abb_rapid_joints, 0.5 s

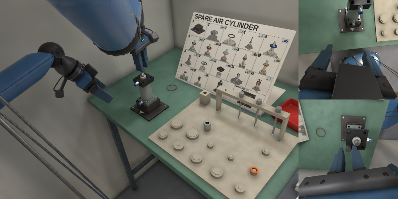R joints -41 40 49 0 -89 -56, 517 161 986, 0 0 -100, -99 -11 0, 21. L joints 11 -29 121 18 -67 -37, 354 205 954, 46 -20 -86, -39 -92 0, 80. Torso joints 845. Base. Camera -8 -416 1431, 53 58 -61, 64 -75 -15
T_ROB_R: MoveAbsJ [-40.6,39.8,48.8,0.2,-88.6,-55.7], vmax, fine, tool0;
T_ROB_R: g_MoveTo 20.7;
T_ROB_L: MoveAbsJ [11.1,-29.2,121.0,17.9,-67.1,-37.3], vmax, fine, tool0;
T_ROB_L: g_MoveTo 80.1;
Set_torso [845.3];
Set_base [0.0,0.0,0.0];

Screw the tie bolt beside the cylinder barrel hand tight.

T_ROB_R: MoveAbsJ [-40.6,39.6,49.1,0.1,-88.5,-122.5], vmax, fine, tool0;
Set_base [0.0,-0.1,0.0];
